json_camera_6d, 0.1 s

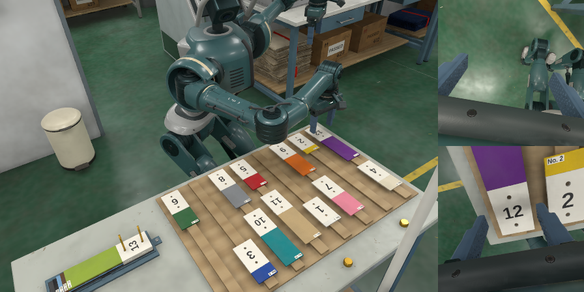R 356 -70 1182, 6 77 64, -86 37 -36, 66. L 388 -450 1386, 7 77 64, -47 59 -66, 110. Base. Camera 1570, -6 -77 -63
{"right": {"position": [0.356, -0.070, 1.182], "rotation": [0.514, 0.524, -0.679, -0.856, 0.369, -0.363], "gripper": 0.066}, "left": {"position": [0.388, -0.450, 1.386], "rotation": [0.880, 0.256, -0.400, -0.470, 0.588, -0.658], "gripper": 0.110}, "base": [0.000, 0.000, 0.000]}

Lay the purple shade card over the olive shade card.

{"right": {"position": [0.355, -0.067, 1.184], "rotation": [0.513, 0.523, -0.680, -0.856, 0.369, -0.362], "gripper": 0.066}, "left": {"position": [0.388, -0.450, 1.386], "rotation": [0.880, 0.256, -0.400, -0.470, 0.587, -0.658], "gripper": 0.110}, "base": [0.000, 0.000, 0.000]}
